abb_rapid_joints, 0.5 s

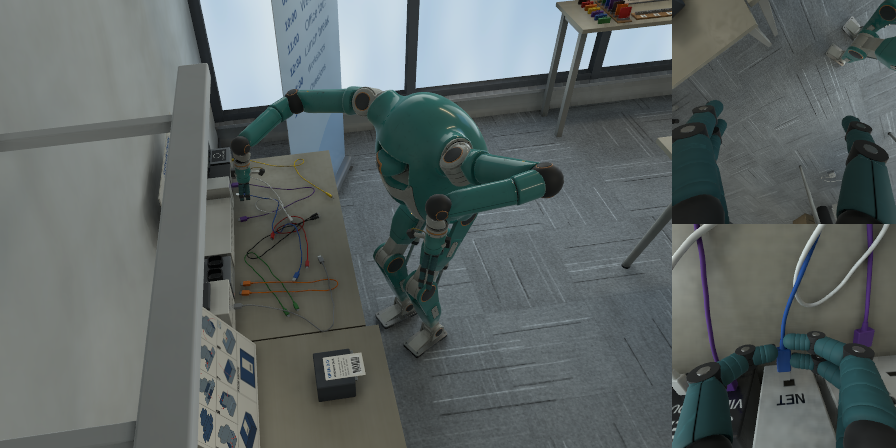R joints 54 74 -38 84 77 -79 -42, 522 -445 780, 8 0 -100, 47 88 4, 8, tips 0 -15 129, 12 8 130, -12 13 131. L joints 83 122 -60 126 -68 82 -122, 331 422 995, 1 1 -100, -86 -51 -1, 126, tips 0 75 145, 12 -74 147, -12 -74 147. Torso joints 430. Base. Camera 1191 1276 2312, -39 -62 -69, -82 57 -5
T_ROB_R: MoveAbsJ [54.1,74.2,-38.2,84.5,77.1,-78.6,-42.1], vmax, fine, tool0;
T_ROB_R: g_MoveTo 7.5;
T_ROB_R: Set_thumb [0.0,-14.6,129.2];
T_ROB_R: Set_index [11.5,7.5,130.1];
T_ROB_R: Set_middle [-11.5,12.6,130.7];
T_ROB_L: MoveAbsJ [83.4,122.0,-59.9,126.0,-68.2,82.2,-121.6], vmax, fine, tool0;
T_ROB_L: g_MoveTo 126.1;
T_ROB_L: Set_thumb [0.0,75.1,145.4];
T_ROB_L: Set_index [11.5,-74.1,146.5];
T_ROB_L: Set_middle [-11.5,-74.1,146.5];
Set_torso [429.7];
Set_base [0.0,0.0,0.0];

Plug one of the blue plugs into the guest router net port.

T_ROB_R: MoveAbsJ [57.1,71.5,-38.4,76.6,82.3,-83.2,-50.9], vmax, fine, tool0;
T_ROB_R: g_MoveTo 0.0;
T_ROB_R: Set_thumb [0.0,-9.1,125.7];
T_ROB_R: Set_index [11.5,2.9,127.4];
T_ROB_R: Set_middle [-11.5,7.4,128.2];
T_ROB_L: MoveAbsJ [83.4,122.1,-59.9,126.1,-68.2,82.2,-121.6], vmax, fine, tool0;
Set_base [0.2,-0.1,0.0];
